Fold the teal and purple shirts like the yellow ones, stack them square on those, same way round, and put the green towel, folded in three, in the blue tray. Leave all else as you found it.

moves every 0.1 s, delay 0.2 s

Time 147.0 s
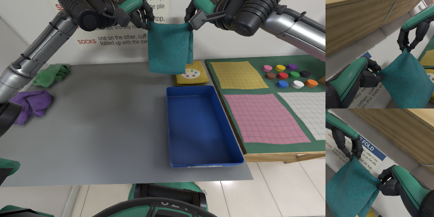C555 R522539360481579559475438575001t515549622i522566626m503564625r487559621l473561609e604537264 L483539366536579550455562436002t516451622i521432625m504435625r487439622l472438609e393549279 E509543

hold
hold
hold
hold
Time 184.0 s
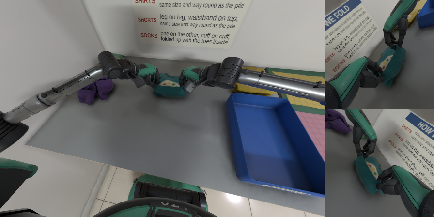C555 R520591334492598516455482588001t515548624i522565625m504563627r487556621l472559609e608540260 L485591339512598513431517430002t516456624i522438626m504440626r487447621l473446610e391558272 E509543

R496521477494498497500e500503499 L497522478495502504500
R497518481495499498500e500502499 L497518481496501503500
R498513486 L497512486498501503500
R499507492498500499500 L498507492
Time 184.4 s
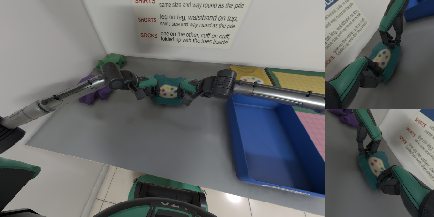C555 R519600325496600508452491587001t515548624i522565625m504563626r487556621l472559609e608542260 L483600331506600506427509432002t516456624i522438626m504440626r487447621l473446610e389559270 E509543

hold
hold
hold
hold
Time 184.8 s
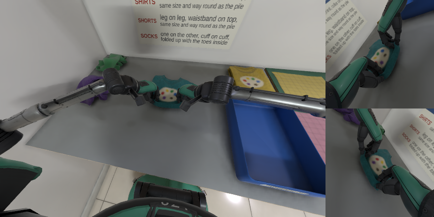C555 R519601323497600506452493587001t515548624i522565625m504563626r487556621l472559609e608542260 L483601329505600505427507432002t516456624i522438626m504440626r487447621l473446610e389559269 E509543

Rt504525487i499485495m500489495r500502501l500501501 Lt502475487i498516494m501509496r500498500l499497500
Rt502504496i499495498m500498497r500509501l499508501 Lt500494495i499504497m500499498r500491501l499491500
Rt500481501i499506500m500509499r501511500l500513501 Lt499517500i499491499m500488499r500480501l498483500
Rt501475501i500511501m501512500r501515500l500516500 Lt499525501i500487500m500485500r500484500l500480500
Rt500470501i500512501m500513501r500512500l500512499 Lt499528501i500486500m500485500
Rt500482500m500506500r500509500l501507499 Lt499516500i500492500m500493500r500493499
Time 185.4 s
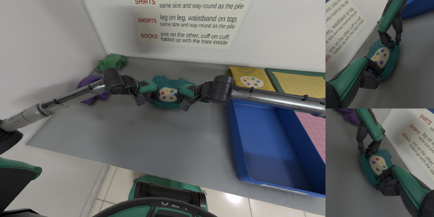C555 R519601323497600506452493587012t515540624i521567625m504567625r488565622l472568610e608542260 L483602329505600505427507432013t516462623i521434625m504434625r487434622l471433610e389559269 E509543

R500500500t500493500i500502500 Lt500505500i500498500m500498500l501498499
Lt500499500
Rt500501500
hold
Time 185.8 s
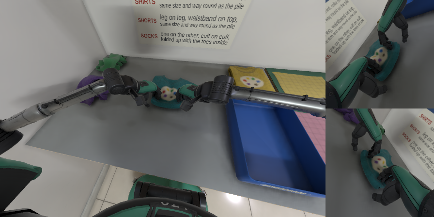C555 R519602323497600506452493587043t515517625i521576626m504575625r488576622l473578609e608542260 L483602329505600505427507432044t515483624i521424625m504424625r487425621l473423609e389559269 E509543

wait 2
R501498497 L498498498
R504496492 L495496494
R506489492 L493489494500499500500
R506480496501501500500 L494481498500498500500
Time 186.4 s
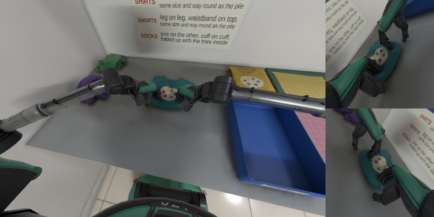C555 R519601322497600506452493587042t515518625i521576626m504576625r488576622l473578609e609542258 L482601328505600505427507432043t515482624i521425625m504424625r487425621l473423609e388558268 E509543

R505475503500502500500 L496475504500498500500
R504475508500503500500 L498475509500498500500
R503480513499504500500 L500479513499497500500
R502486515499505500500 L502486516499495500500
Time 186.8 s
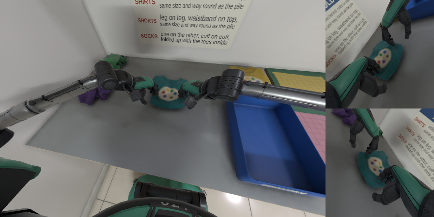C555 R522593322497600506454493588042t515518625i521576626m504576625r488576622l473578609e610539258 L480593329505600505429507430043t515482624i521425625m504424625r487425621l473423609e387555269 E509543

R502492518499505500500 L503492518499495501500
R503494522499505500500e492494511 L504494521499495501500
R504495525499505499500 L505495524499495501500
R504495528498505499500 L505496527499494501500
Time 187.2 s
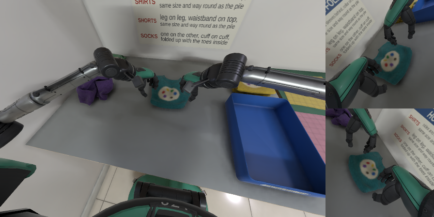C555 R523588329497600505460494591042t515518625i521576626m504576625r488576622l473578609e608537261 L481588336504600504433505426043t515482624i521425625m504424625r487425621l473423609e391556274 E509543

R505496530498505499500 L505496530499494501500e518500518
R505496531499505500500 L505496531499495501500
R505497532499506500500 L505496532499495501500
R505497533499506500500 L505497532499495501500
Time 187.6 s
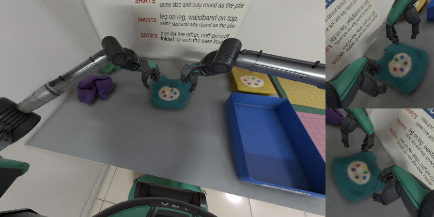C555 R524586341499600502466497594042t515518625i521576626m504576625r488576622l473578609e603535266 L483586347502600502439503421043t515482624i521425625m504424625r487425621l473423609e399557281 E509543

R505497533499505499500 L505497532499494501500
R505496532500505499500e483495513 L506497532500494501500
R504496528500505499500 L505497528500495501500
R504497521500504500500 L503497521500497501500
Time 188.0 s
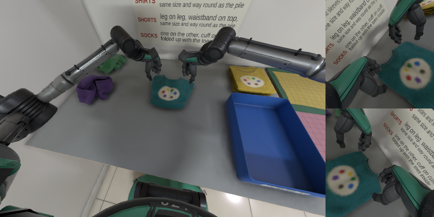C555 R526586354499600500473500596042t515518625i521576626m504576625r488576622l473578609e596535272 L485586360501600500446500416043t515482624i521425625m504424625r487425621l473423609e408556288 E509543

R502499512 L502498512500498500500
R501499505500501500500
hold
hold
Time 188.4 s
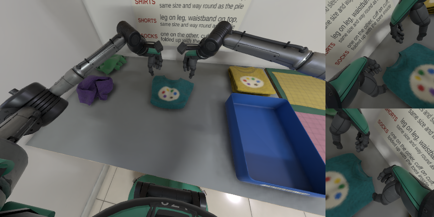C555 R527585360499600500477500597042t515518625i521576626m504576625r488576622l473578609e592534274 L486585367500600499448500414043t515482624i521425625m504424625r487425621l473422609e412556291 E509543

hold
L500500500
hold
R499500500
hold
R498499500
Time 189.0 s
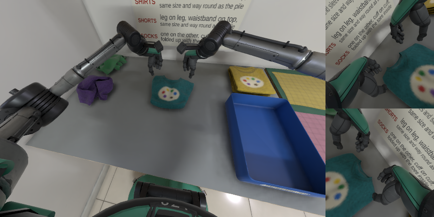C555 R527585360500600500477500597042t515518625i521576626m504576625r488576622l473578609e592534274 L486585367500600500448500414043t515482624i521425625m504424625r487425621l473422609e412556291 E509543

hold
R500499500
hold
R501500500t500503500i500496500m500498500r500497500l500497500 Lt500497500i500502500m500503500r500502500l500503500
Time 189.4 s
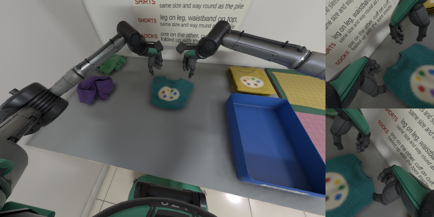C555 R527585360500600500477500597042t515518625i521576626m504576625r488576622l473578609e592534275 L486585367500600500448500414043t515482624i521425625m504424625r487425621l473422609e412556291 E509543

R501503500500502500500t500505500i500495500m500495500r500495500l500495500 L501502502500499500500t500495500i500504500m500505500r500504500l500505500
R503506500500503500500 L502505506500498500500i500504500m500505500r500504500
R505510500500505500500t500507499i500496499m500499500 L504509510500496500500t500497500i500501500m500501500
R507512500500506500500t500501500i500499500m500499500 L506512512500495500500t501489498i500505499m500502499
R507513500500507500500 L508513512500495500500t500499500i500501500m500501500
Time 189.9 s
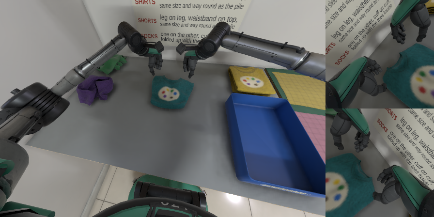C555 R528587361500600500480500598033t515523625i521571626m504571625r488571622l473573609e592535274 L487587368500600500450500413034t515478624i521428625m504429625r487428621l473427609e414556292 E509543

R506513500500507500500 L506513512501495500500t500494499i500504500m500503500
R504514500500507500500 L505513510501495500500t499505501i500499501m500500501
R503515500500507500500 L503515507500495500500
R502516500 L502516504m500499500
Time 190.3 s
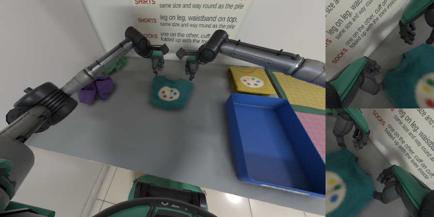C555 R530592361500600500489500599032t515524625i521570626m504571625r488571622l473573609e592538274 L489592373500600500456500410026t515472623i521431625m504431625r487429621l473427609e419558293 E509543

R501517500 L501518502
R500518499e498505501 L501518501
R500518500e498504501 L501518500
R500515500 L500515500
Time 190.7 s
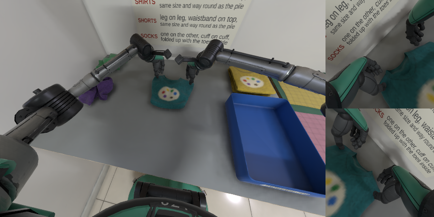C555 R531599361500600500494500600032t515524625i521570626m504571625r488571622l473573609e592541274 L490599375500600499459500409031t515476624i521430626m504430625r487429621l473427609e421560293 E509543

R500511500 L500511500
R500506499 L500506500
hold
Rt499499500
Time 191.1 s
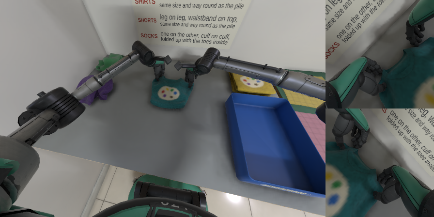C555 R531604361500600500494500600032t515524624i521570626m504571625r488571622l473573609e591542275 L490603375500600500459500409032t515477624i521430626m504430625r487429621l473427609e422561293 E509543

Lt501500501
hold
Rt500504500i500494499m500495500r500495500l500495500 Lt501496500i500506500m500505500r500504500l500505500
Lt501495500
Ri500494500m500495500r500495500l500495500 Lt501495500i500506500m500505500r500504500l500505500
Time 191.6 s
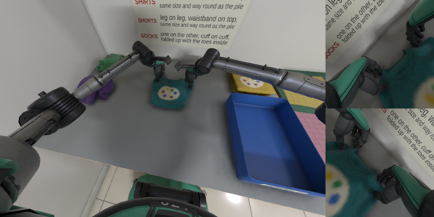C555 R531604361500600500494500600030t515525624i521569626m504570625r488570622l473572609e591542275 L490603376500600500459500409030t514476625i521431626m504431625r487430621l473428609e422561293 E509543

Rt500504500i500496500m500495500r500495500l500495500 Lt501495500i500506500m500505500r500504500l500505500
Rt500504500i500496500m500495500r500495500l500495500 Lt501500500i500506500m500505500r500504500
Rt500505500i500495500m500495500r500495500l500495500 Li500507500m500505500r500504500l500505500
Rt500505500i500495500m500495500r500495500l500495500 Li500507500m500505500r500504500l500504500
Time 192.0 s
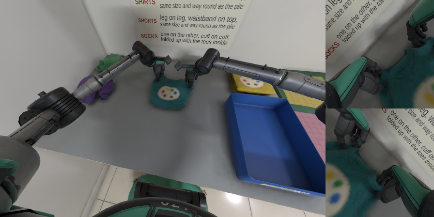C555 R531604361500600500494500600021t515527624i521563625m504563625r488563622l473565609e591542275 L490603375500600500459500409021t514475625i521439626m504438625r487435621l473435609e422561293 E509543

Rt500506500i500495500m500495500r500495500l500495500 Li500507500m500505500r500504500l500504500
Rt500506500i500494500m500495500r500495500l500495500 Li500507499m500505500r500504500l500504500
Rt500507500i500494500m500495500r500495500l500495500 Li500507499m500505500r500504500l500504500
Rt500502500i500494500m500495500r500495500l500495500 Li500506499m500505500r500504500l500504500
